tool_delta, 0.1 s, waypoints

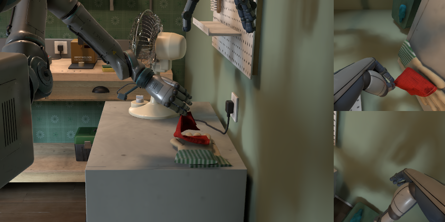R 96 76 867, 0 100 0, 100 0 4, 93, tips 15 -10 122, 21 103 119, 4 105 123, -13 105 119, -28 101 98. L 57 371 1326, 73 58 36, -40 -6 91, 0, tips 15 -43 123, 21 -55 121, 4 -47 123, -13 -48 119, -28 -50 106. Camera 501, 0 27 96, 100 -2 0

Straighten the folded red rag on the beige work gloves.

R500500500 L501500499500500500500t502482492i499509497m501504498r500499500l500500500
